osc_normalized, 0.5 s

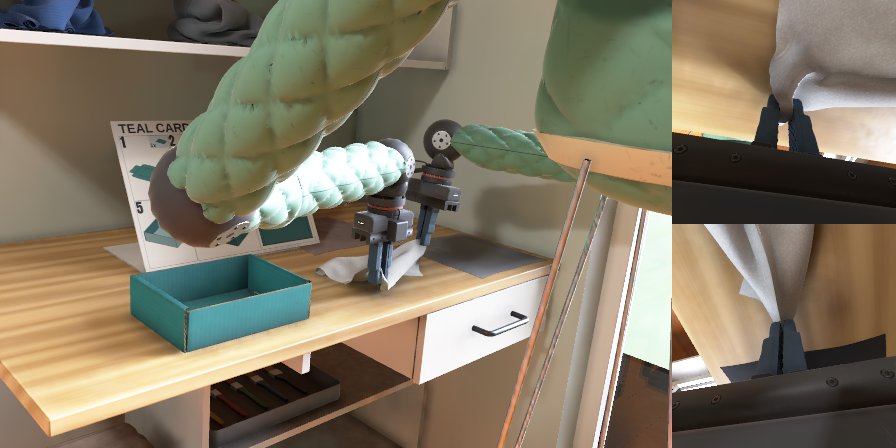R 625 -468 859, 3 16 -99, 99 -16 0, 2. L 583 -263 834, 0 0 -100, -13 -99 0, 12. Base. Camera -83 670 1221, 62 -74 -25, -75 -65 7

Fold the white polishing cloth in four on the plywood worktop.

[0.000, 0.000, 0.000, 0.000, 0.000, 0.000, 1.00, -0.184, 0.038, -0.031, 0.000, 0.000, 0.000, 0.89, 0.000, 0.000, 0.000]
